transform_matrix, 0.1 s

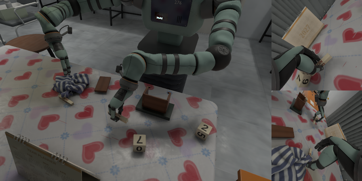R 533 -324 125, 4 -5 -100, 59 81 -2, 48, tips 13 10 105, 18 69 105, 3 71 105. L 618 -33 59, -1 1 -100, -98 19 1, 10, tips 13 -29 104, 18 -51 106, 3 -52 105. Base. Camera 963 171 530, -70 -27 -66, -39 92 3
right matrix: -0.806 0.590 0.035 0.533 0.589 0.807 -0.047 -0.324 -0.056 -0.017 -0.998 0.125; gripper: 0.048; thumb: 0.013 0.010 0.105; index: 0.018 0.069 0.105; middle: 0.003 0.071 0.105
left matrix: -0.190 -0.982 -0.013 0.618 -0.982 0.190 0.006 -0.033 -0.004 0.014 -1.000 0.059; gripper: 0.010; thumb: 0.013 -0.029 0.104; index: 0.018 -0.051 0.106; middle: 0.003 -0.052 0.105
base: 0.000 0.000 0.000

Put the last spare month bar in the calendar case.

right matrix: -0.593 0.803 0.053 0.552 0.798 0.595 -0.092 -0.310 -0.106 -0.012 -0.994 0.110; gripper: 0.044; index: 0.018 0.067 0.105; middle: 0.003 0.068 0.105
left matrix: -0.442 -0.896 -0.046 0.598 -0.897 0.441 0.031 -0.023 -0.008 0.055 -0.998 0.098; gripper: 0.000; thumb: 0.014 -0.040 0.101; index: 0.018 -0.044 0.103; middle: 0.003 -0.049 0.104
